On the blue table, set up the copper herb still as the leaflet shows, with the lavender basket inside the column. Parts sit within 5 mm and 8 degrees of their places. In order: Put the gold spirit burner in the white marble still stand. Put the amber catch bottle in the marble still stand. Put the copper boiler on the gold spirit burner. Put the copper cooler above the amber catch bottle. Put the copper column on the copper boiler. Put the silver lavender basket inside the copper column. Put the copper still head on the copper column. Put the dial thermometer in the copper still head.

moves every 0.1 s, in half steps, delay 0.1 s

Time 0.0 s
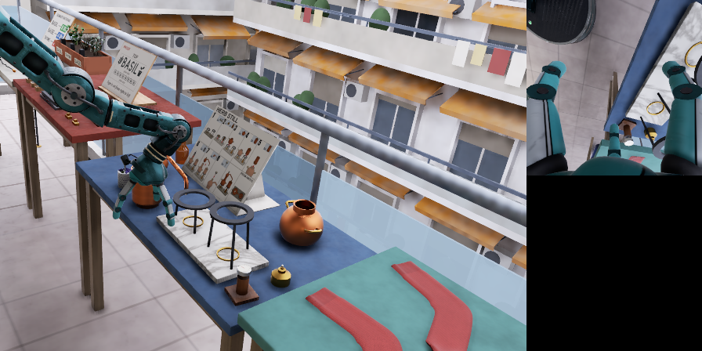C524 R440661539500600500590500544148t500416653i573542653m427542653e398579524

hold
R502500495499496498500t500506500i495497500m505497500
R508500486497488497500t500512500i490494500m510494500
R511500477497480497500i490494500m510494500
R514500469496472495500t500509500i491495500m509495500
R517500453492468490500t500506500i491495500m509495500
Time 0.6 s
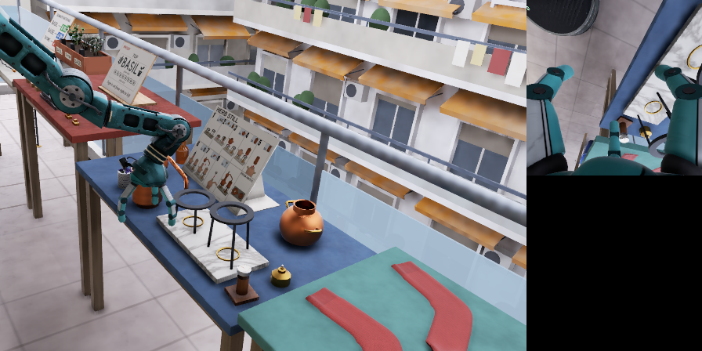C524 R442662534503600498583499556126t500428653i562536653m438536653e397581523

R522498439491468486500t500505500i491495500m509495500
R525496423490476484500t500505500i491495500m509495500
R526494407489490481500t500507500i491495500m509495500
R525492399488504479500t500508500i490494500m510495500
R522490398487514477500t500508500i490494500m510494500
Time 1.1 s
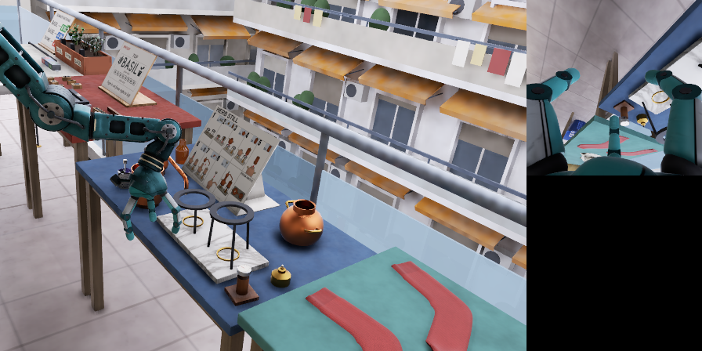C524 R450660509521597489573492568096t500439653i547527653m453527653e388590514

R515486396485520478500t500508500i490494500m510494500
R507482397484524480500t500508500i490494500m510494500
R501476397484526480500t500508500i490494500m510494500
R493472398482526481500t500508500i489494500m511494500
R487470400483526483500t500511500i489494500m511494500
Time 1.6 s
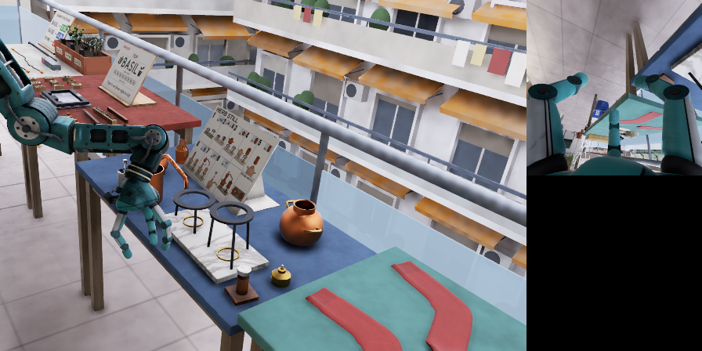C524 R451654484532590472584487553069t500450653i534520653m466520653e381595505

R485468401483526483500t500512500i489493500m511494500
R483468402481528483500t500512500i495497500m505497500
R481468402481528483500t500513499i495497499m505497499
R483466402481526483500t500513499
R483466402481526483500t500503499i494496498m506496498
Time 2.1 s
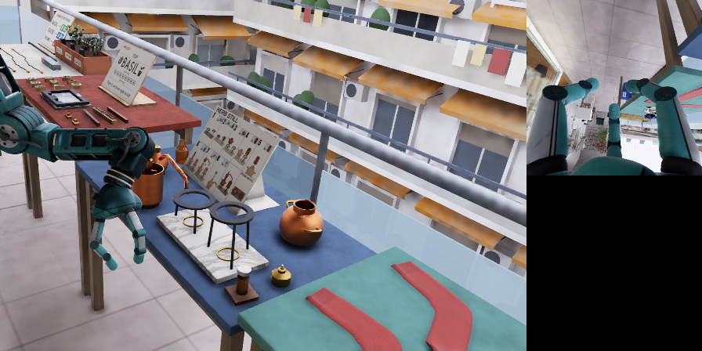C524 R446645456536578449592480534041t500469652i524514652m476514652e376597498

R483466402483528483500t500506498i488493496m512493496
R483468402483528483500t500503500i500500501m500500501
R483468402481528483500t500506499i496498499m504498499
R483468402482526485500t500499501i506503502m494503502
R484466404484526485500t500500501
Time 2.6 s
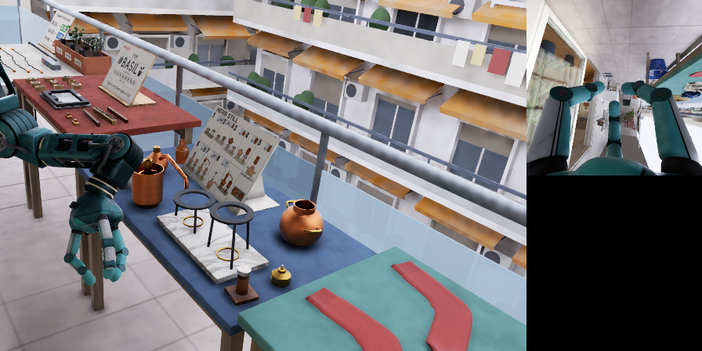C524 R441636428531563429594469514028t500475651i518510651m482511651e377596491

R484466404483526483500
R487470411484524485500
R486474422485522488500
R490478438488518490500
R492484454493514492500
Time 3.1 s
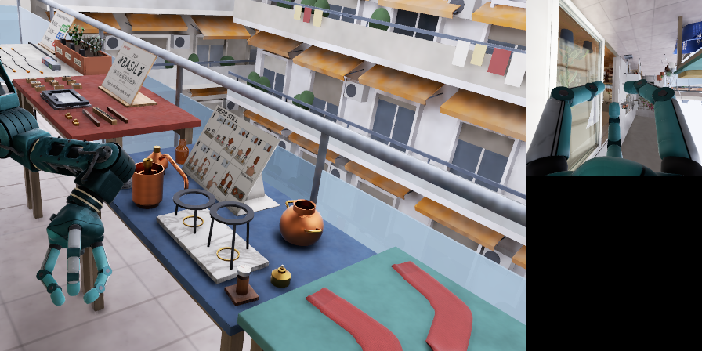C524 R437628405522549416591458499034t500474652i522513652m478513652e381592483

R494490472496508495500
R498496490
hold
hold
B500500501
B500500508
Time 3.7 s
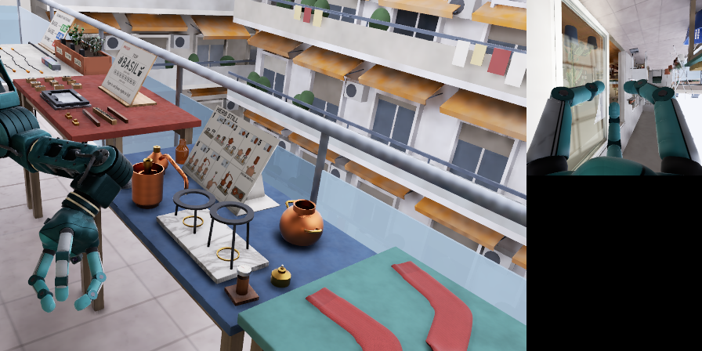C524 R437627402520547414590456497034t500474652i522513652m478513652e382591481

B500500521
R501500502 B500500536
B500500549
R501498504 B500500559
B500500567
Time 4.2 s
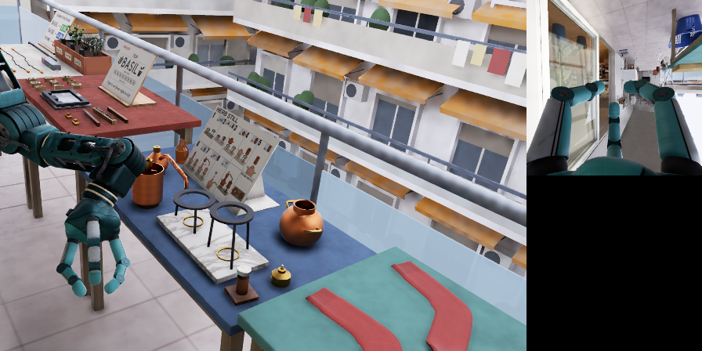C524 R449627419532547418589456510034t500474652i522513652m478513652e383591490

R501500502 B500500572
B500500575
B500500574
B500500571
B500500565
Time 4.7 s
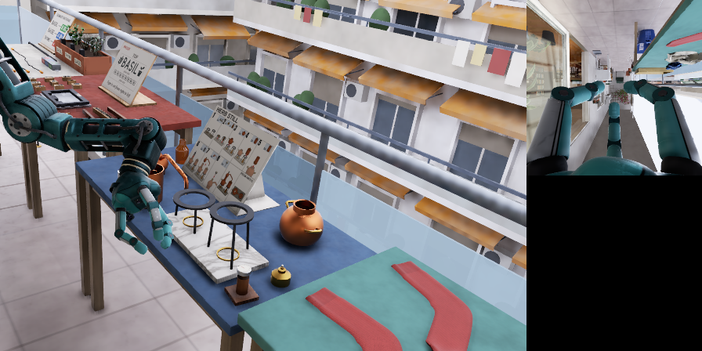C524 R465627460555547431582456536034t500474652i522513652m478513652e382591506

B500500556
B500500546
R499500498 B500500533
B500500519
R499500496 B501500506
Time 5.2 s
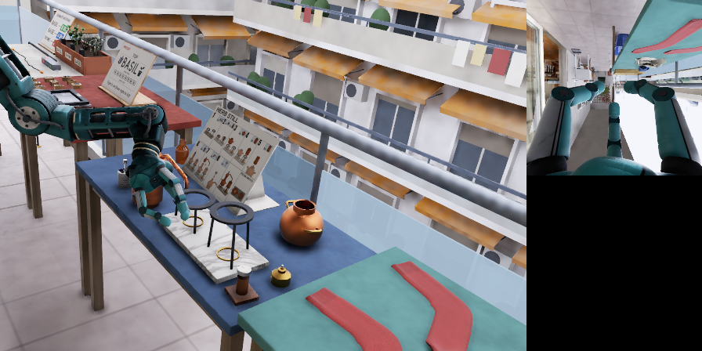C524 R468627478563547439577456546034t500474652i522513652m478513652e379591515

R501500496 B506500498
B513500493
B522500490
B530500488
B537499485
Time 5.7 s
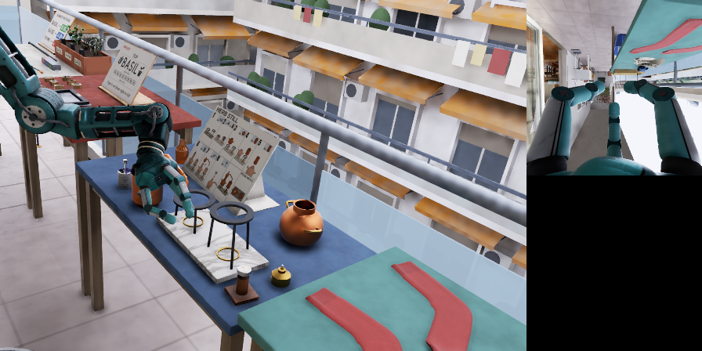C524 R472626481562547437578456544034t500474652i522513652m478513652e384591521

B544499482
B550499481
B555499479
B560499476
B565498475
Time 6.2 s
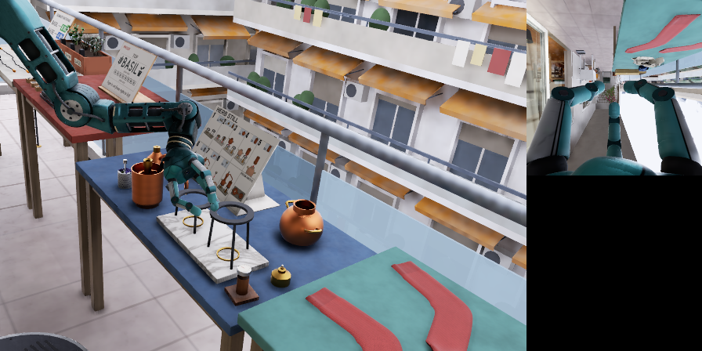C524 R488627495556547432582456537034t500474652i522513652m478513652e402591539

B568498473
B570498473
B571498473
R499500498 B571498473
B571498473
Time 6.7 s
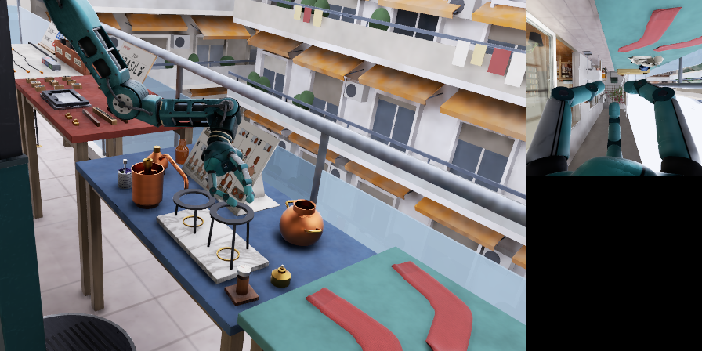C524 R506627508550547427585456529034t500474652i522513652m478513652e427591562

B570498473
B568498474
B564499476
B560499478
B555499478
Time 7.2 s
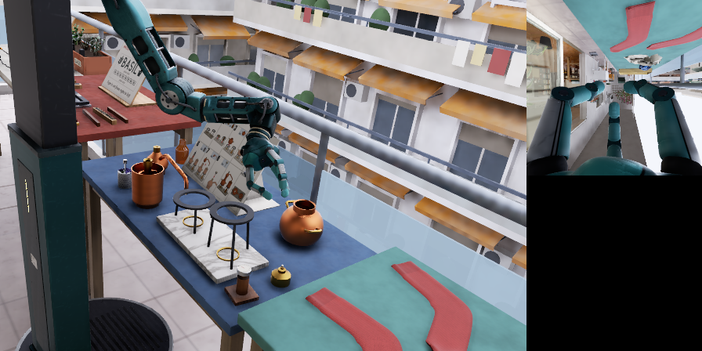C524 R527627520542547423587456521034t500474652i522513652m478513652e453591582

B549499480
B543499483
R499498498 B536499486
B529500489
R498500501 B521500493
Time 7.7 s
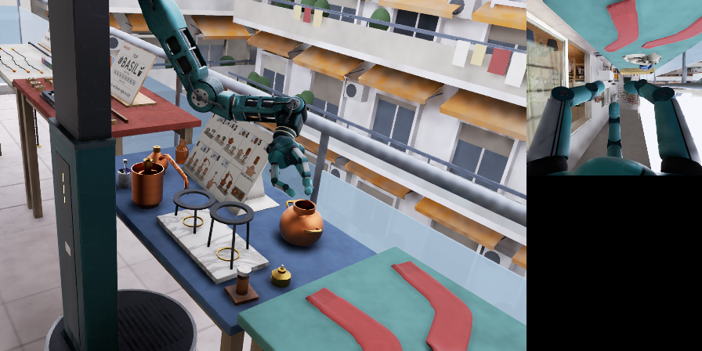C524 R541627526537547420589456516034t500474652i522513652m478513652e470591592

R496500499 B513500495
hold
hold
hold
hold
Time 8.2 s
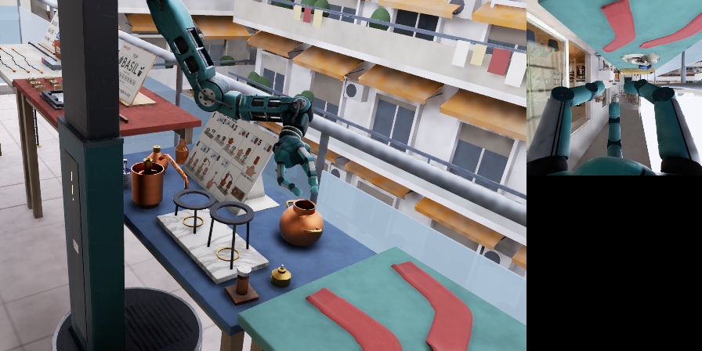C524 R542627527537547420589456515034t500474652i522513652m478513652e473591594

hold
hold
hold
hold
hold
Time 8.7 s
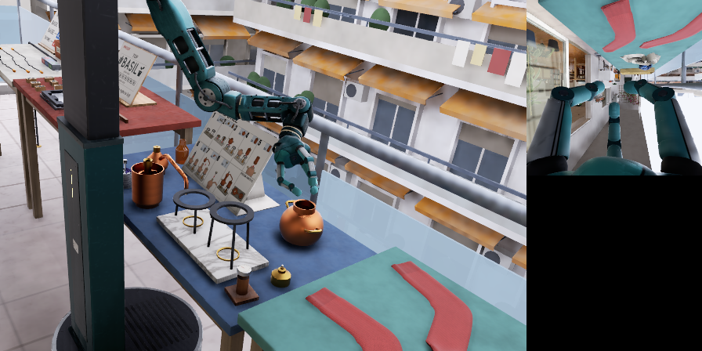C524 R542627527537547420589456515034t500474652i522513652m478513652e473591594

R500502500
R500510500e500510500
R501522502e500524500
R500534500e500536500
R500542500e500540500
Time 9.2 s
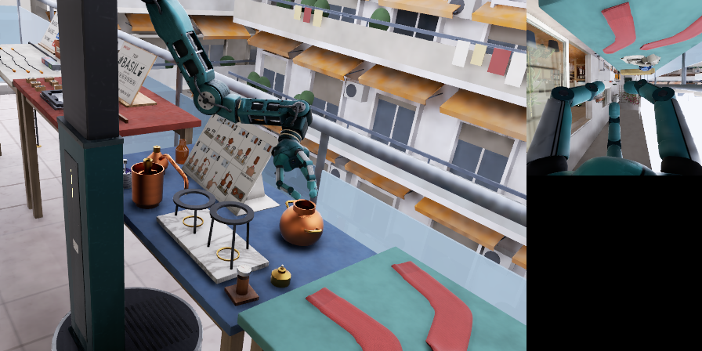C524 R542631527537547420589456515034t500474652i522513652m478513652e473596594

R500550500e500542500
R500550500e500542500
R500546500e500542500
R500542500e500542500
R500542500e500542500
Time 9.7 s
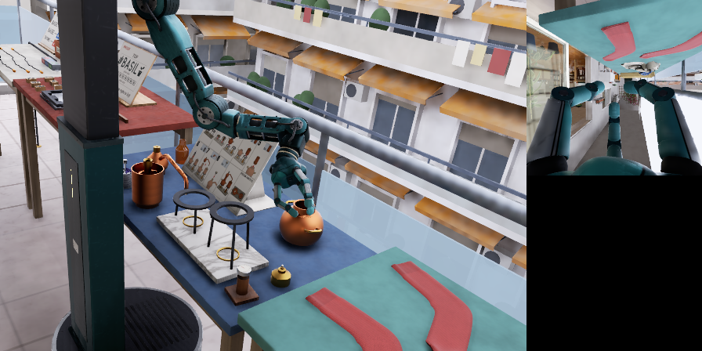C524 R542645527537547420589456515034t500474652i522513652m478513652e473607594

R500540500e500542500
R500540500e500542500
R500540500e500542500
R498542501e500542500
R498542501e500540500
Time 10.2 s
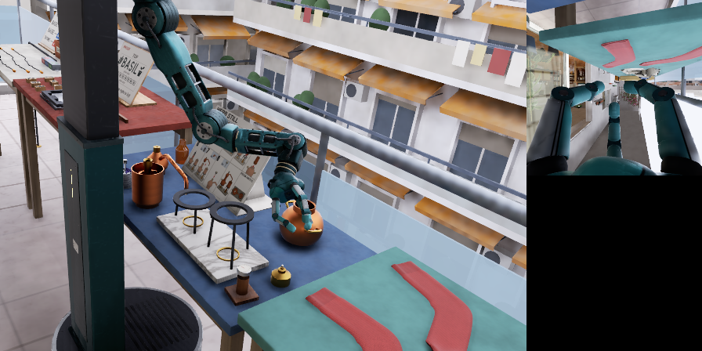C524 R542656527537547420589456515034t500474652i522513652m478513652e473619594

R500538500e500540500
R500540500e500542500
R500540500e500542500
R500540500e500542500
R500540500e500542500
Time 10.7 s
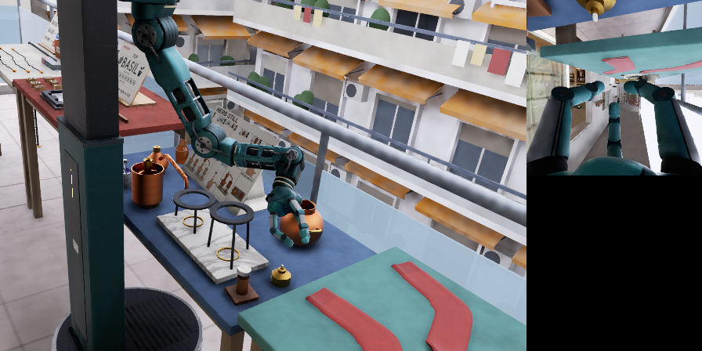C524 R542668527537547420589456515034t500474652i522513652m478513652e473630594

R500540500e500542500
R500534500e500542500
R500524500e500534500
Re500518500
R500502500
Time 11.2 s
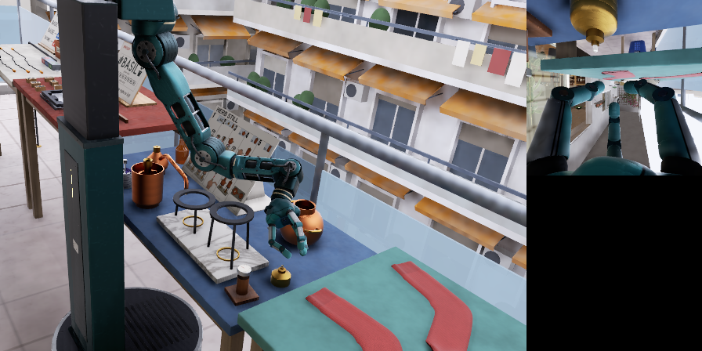C524 R542674527537547420589456515034t500474652i522513652m478513652e473639594

hold
hold
hold
R493506509500506500500
R483508519500514500500
R475504526500520500500
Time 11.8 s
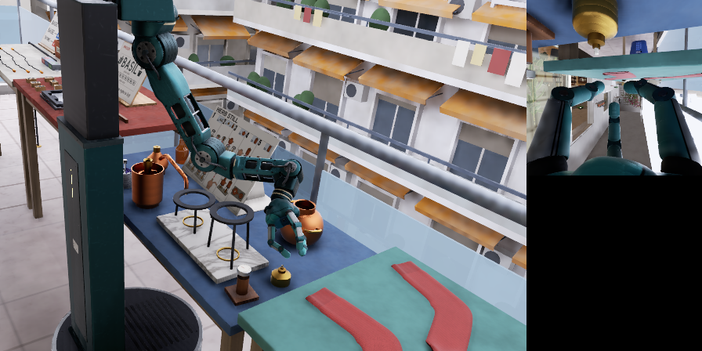C524 R539675529531547418589456509034t500474652i522513652m478513652e473639594

R473500531500524500500
R474512529500522500500
R479528523500518500500
R486534514500512500500
R493528509500506500500
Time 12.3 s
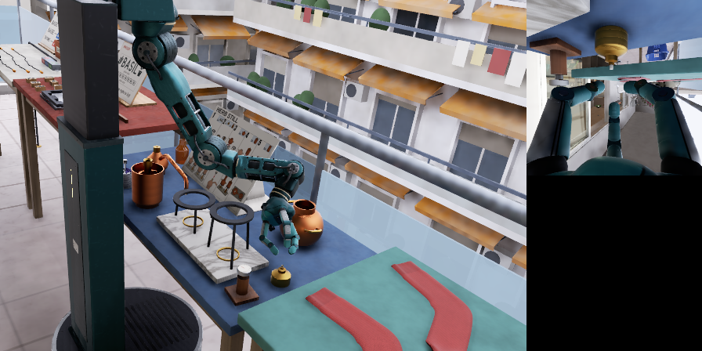C524 R534680535518547413590456495034t500474652i522513652m478513652e475638597

R496516506
R499506503
hold
hold
hold
R502512489500502500500
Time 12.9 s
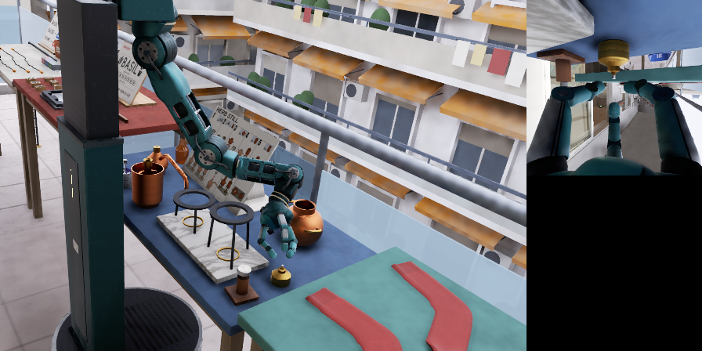C524 R533682535518547413590456494034t500474652i522513652m478513652e475638597

R503524480
R504530475
R504530475
R504524482
R502516489
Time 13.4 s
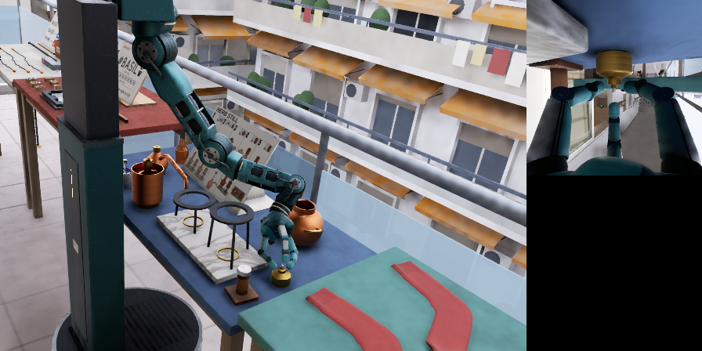C524 R534689530517547413590456494034t500474652i522513652m478513652e479635594

hold
R499502498
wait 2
Rt500506500i496497501m494503500
Rm491505502
Rm490506503
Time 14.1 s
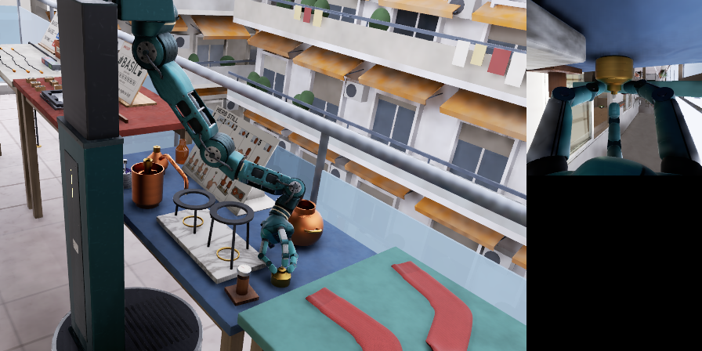C524 R534690529517547413590456494033t500478653i520511653m474515653e480634593

Ri496497501m490506502
Rt500502500i496497501m490506502
Rt500503499m489506501
Rt500505499i495497500m489506501
Rt500505498i494496499m489506500
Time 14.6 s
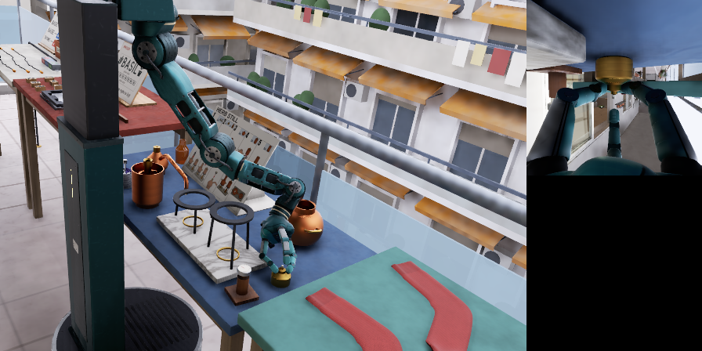C524 R534690529517547413589456494042t500479653i517510655m459524656e480634593

Rt500506498m489506500
Rt500506497m489506499
hold
hold
R500498500
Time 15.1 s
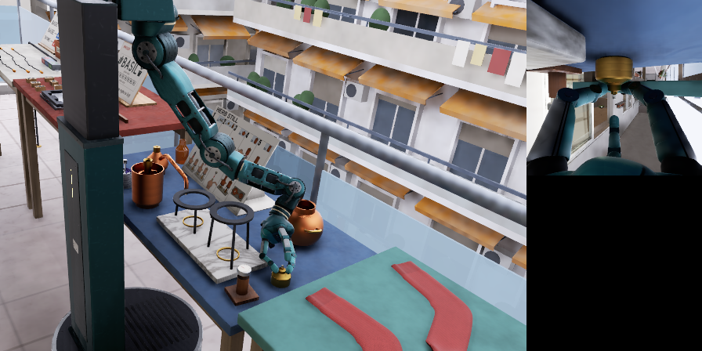C524 R534690529517547413589456494052t500480652i517510656m446531655e480634593

R500494500
R500484500
R501474502
R503458508500502500500
R505450513500504500500
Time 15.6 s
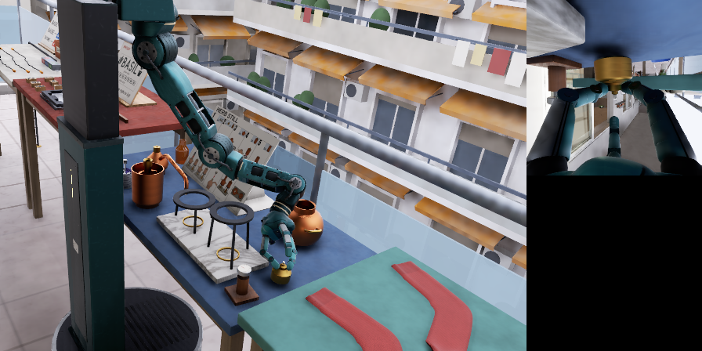C524 R535684530516547413589456493052t500481652i518510656m445532655e478635594

R504466511500504500500
hold
hold
hold
R504476511500496500500
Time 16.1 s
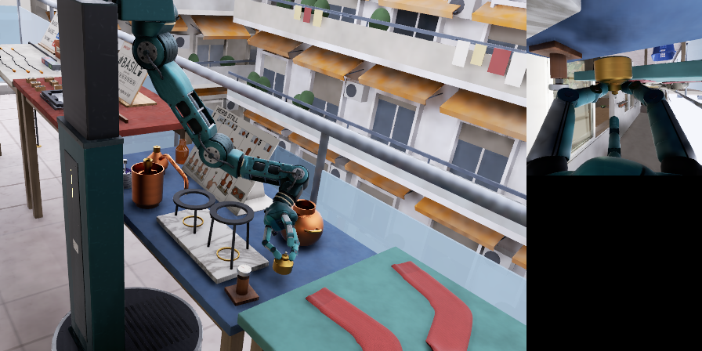C524 R535680531515547413589456491052t500481652i518510656m445532655e479635594

R508456523500492500500
R507448531497482499500
R505448532497472499500
R502448535500466500500
R500448536500462500500
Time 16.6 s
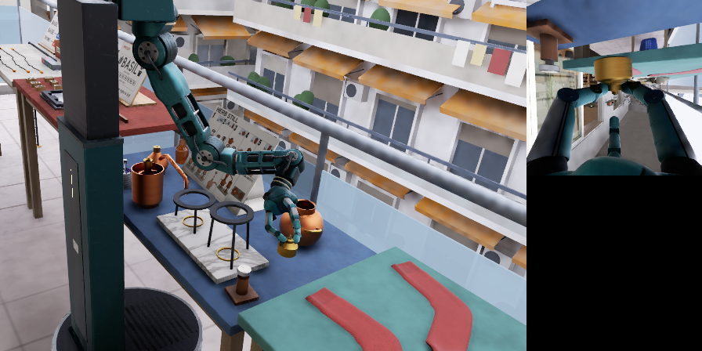C524 R537667539532547418589456509052t500481652i518510656m445532655e470641599

R501448538498462501500
R499448537498464501500
R495450538500464500500
R490452538499462498500
R485452535497462499500
